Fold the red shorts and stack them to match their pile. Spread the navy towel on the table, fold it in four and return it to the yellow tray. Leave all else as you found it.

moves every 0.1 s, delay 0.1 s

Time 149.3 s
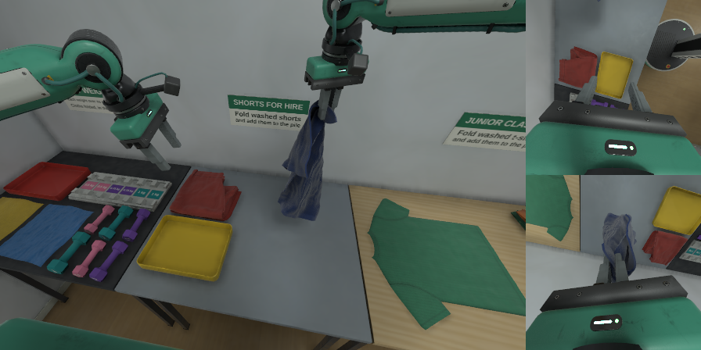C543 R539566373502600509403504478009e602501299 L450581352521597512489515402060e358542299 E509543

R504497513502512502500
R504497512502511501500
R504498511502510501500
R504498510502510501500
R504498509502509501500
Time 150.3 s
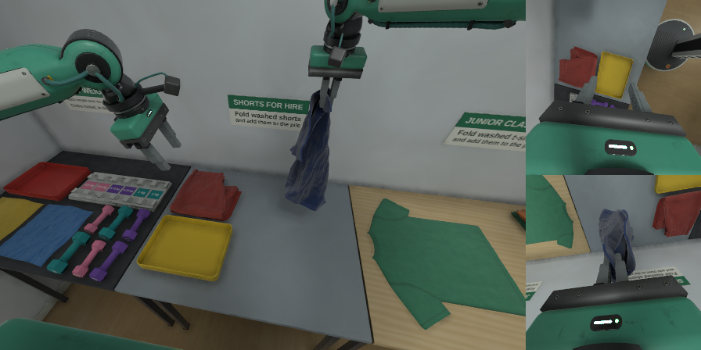C543 R541565386502599515401500515006e597502302 L450581352521597512489515402060e358542299 E509543

R501499498501500500500
hold
hold
hold
hold
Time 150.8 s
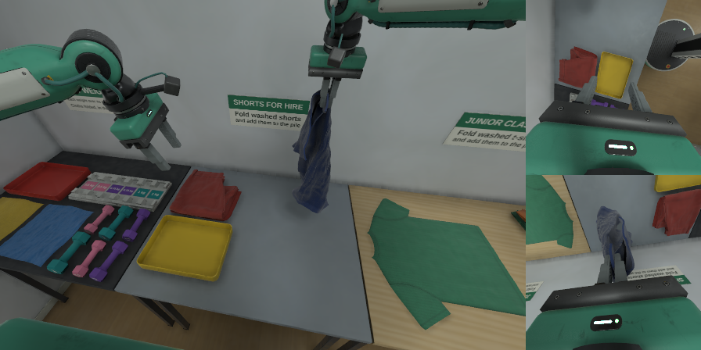C543 R541565386502599515401500515006e597502302 L450581352521597512489515402060e358542299 E509543

hold
R502498498
hold
hold
R501499498
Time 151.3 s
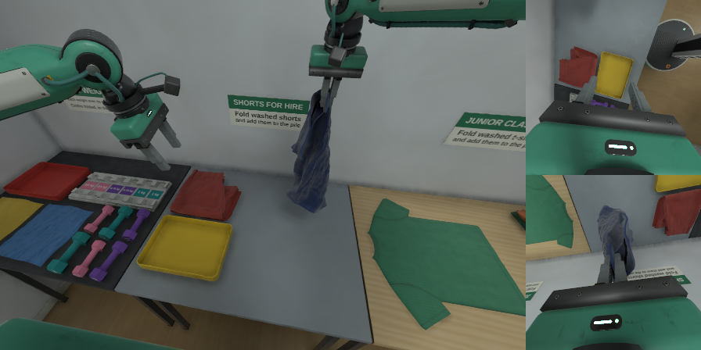C543 R542565386502599515401500515006e597502302 L450581352521597512489515402060e358542299 E509543

hold
hold
hold
hold
hold
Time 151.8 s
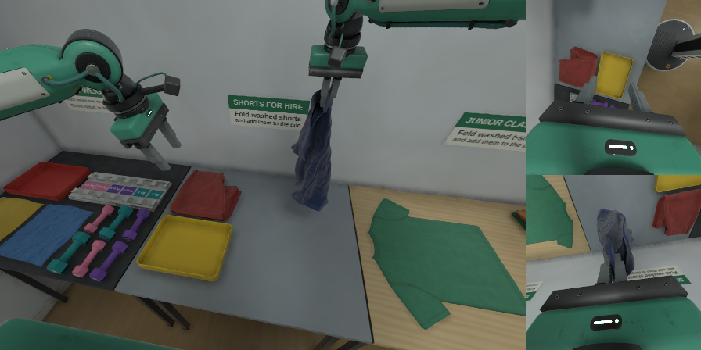C543 R541565386502599515401500515006e597502302 L450581352521597512489515402060e358542299 E509543

hold
hold
hold
hold
hold
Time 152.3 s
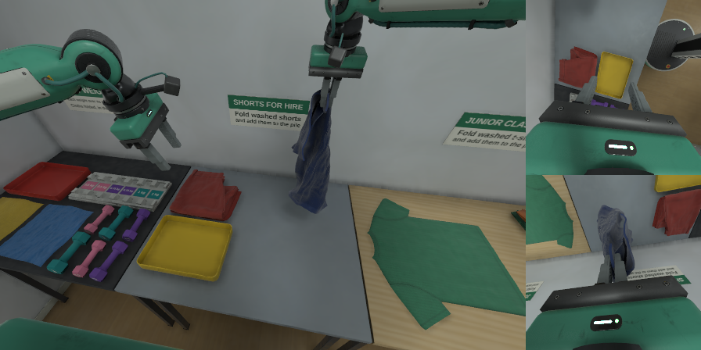C543 R541565386502599515401500515006e597502302 L450581352521597512489515402060e358542299 E509543

hold
hold
hold
hold
hold
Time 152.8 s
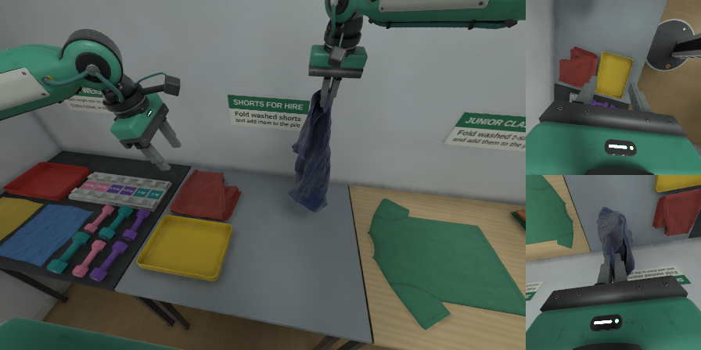C543 R541565386502599515401500515006e597502302 L450581352521597512489515402060e358542299 E509543

hold
hold
hold
hold
hold
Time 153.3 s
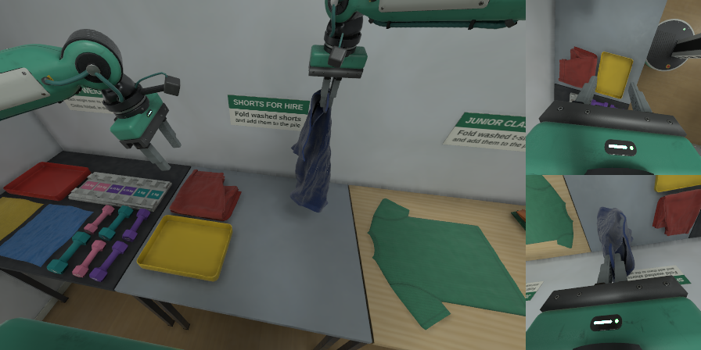C543 R541565386502599515401500515006e597502302 L450581352521597512489515402060e358542299 E509543

hold
hold
hold
hold
hold
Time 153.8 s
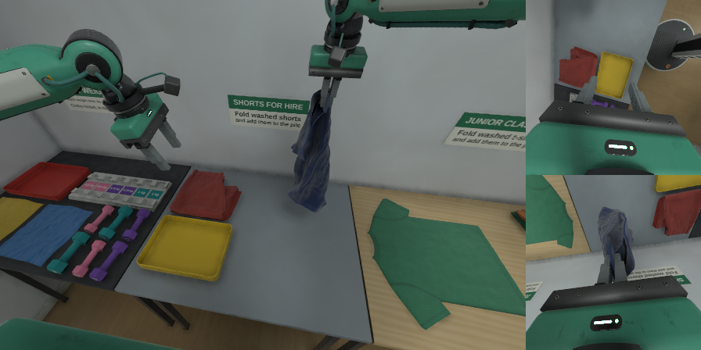C543 R541565386502599515401500515006e597502302 L450581352521597512489515402060e358542299 E509543

hold
hold
hold
hold
hold
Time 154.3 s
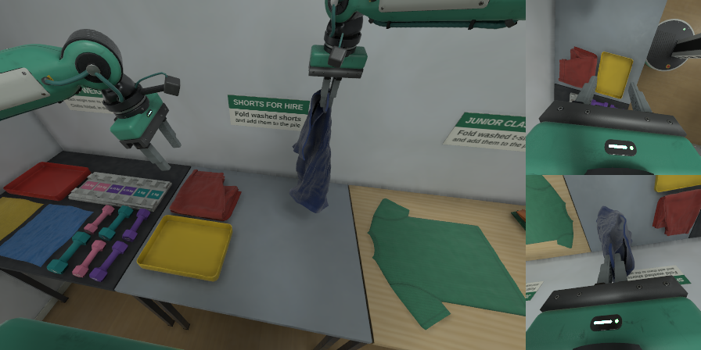C543 R541565386502599515401500515006e597502302 L450581352521597512489515402060e358542299 E509543

hold
hold
hold
hold
hold
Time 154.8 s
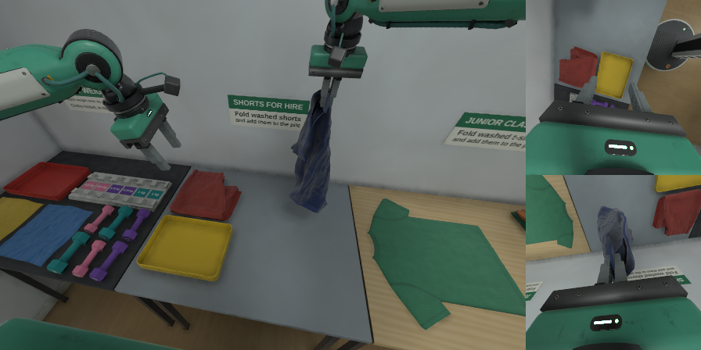C543 R541565386502599515401500515006e597502302 L450581352521597512489515402060e358542299 E509543

hold
hold
hold
hold
hold
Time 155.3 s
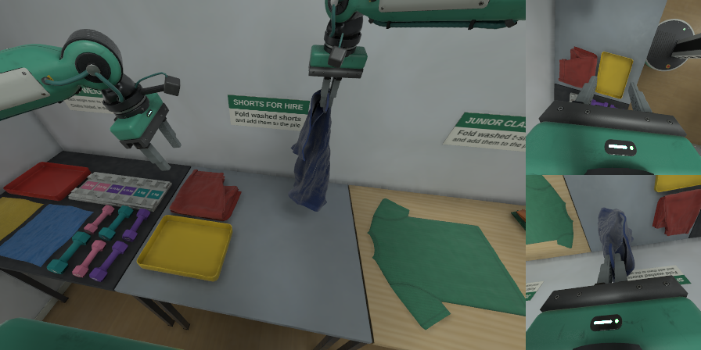C543 R541565386502599515401500515006e597502302 L450581352521597512489515402060e358542299 E509543

hold
hold
hold
hold
hold
